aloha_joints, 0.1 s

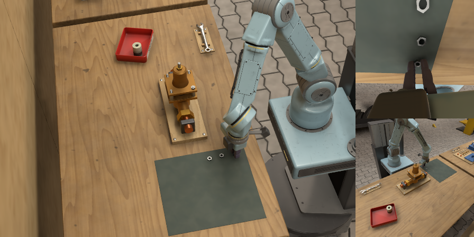R joints 3 23 40 129 -37 41 32, 384 184 16, 2 0 -100, 26 -97 1, 12. Torso joints 427. Base. Camera 693 1210 1480, -8 -64 -77, -98 18 -5
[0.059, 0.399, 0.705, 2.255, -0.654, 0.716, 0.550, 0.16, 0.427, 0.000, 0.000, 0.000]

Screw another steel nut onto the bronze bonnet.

[0.127, 0.346, 0.751, 2.231, -0.598, 0.790, 0.445, 0.03, 0.427, 0.000, 0.000, 0.000]
